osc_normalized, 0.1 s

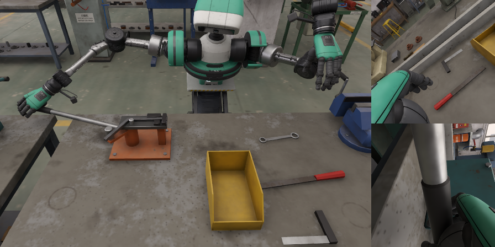R 393 -867 56, -12 -71 -69, 95 -28 13, 24, tips 15 26 125, 21 65 125, 4 65 125, -12 65 122, -28 67 109. L 569 267 325, 0 0 -100, -100 0 0, 96, tips 15 12 123, 21 -106 124, 4 -106 125, -13 -107 122, -28 -104 102. Camera 1270 -167 707, -77 1 -64, 1 100 0

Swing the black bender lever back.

[0.004, 0.000, 0.001, 0.002, 0.002, 0.007, 0.81, 0.000, 0.000, 0.000, 0.000, 0.000, 0.000, 0.000, 0.000, 0.000, 0.000, 0.000, 0.000, 0.000, 0.000, 0.000, 0.000, 0.000, 0.000, 0.000, 0.000, 0.000, -1.00, 0.000, 0.000, 0.000, 0.000, 0.000, 0.000, 0.000, 0.000, 0.000, 0.000, 0.000, 0.000, 0.000, 0.000, 0.000]
